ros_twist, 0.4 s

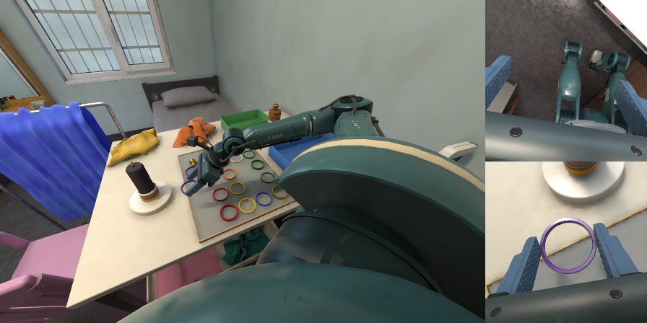R 436 -220 95, 45 54 -71, 77 -64 0, 57. L 351 225 343, 0 0 -100, 0 -100 0, 110. Base. Head -50 41. Camera 84 -65 491, 49 -58 -65, -76 -65 0

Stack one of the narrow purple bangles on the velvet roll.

right_twist: {linear: {x: 0.116, y: 0.082, z: 0.177}, angular: {x: 0.00, y: 0.00, z: 0.00}}
right_gripper: {position: 0.050}
left_twist: {linear: {x: 0.000, y: 0.000, z: 0.000}, angular: {x: 0.00, y: 0.00, z: 0.00}}
left_gripper: {position: 0.110}
cmd_vel: {linear: {x: 0.000, y: 0.000}, angular: {z: 0.000}}
head: {pan: 0.00, tilt: 0.00}
